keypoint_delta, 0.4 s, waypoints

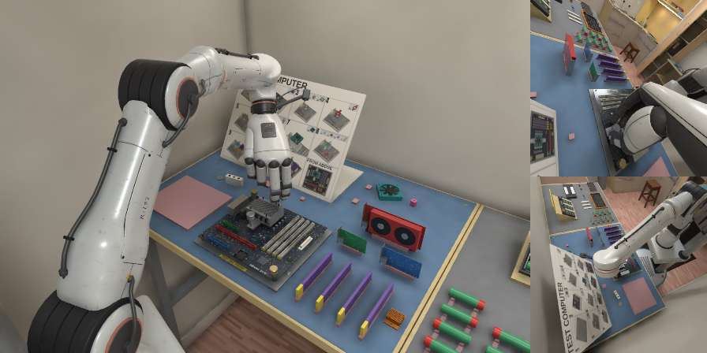R 9 590 815, -1 100 1, 11 1 -99, 16, tips 22 48 176, 34 84 178, 9 86 178, -14 61 80, -31 59 73. Base. Camera 667, -2 56 83, 100 4 0

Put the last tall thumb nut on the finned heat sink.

R498499500472500485532499513t499499500i500502500m500499500r500498505l501499504 B500500500
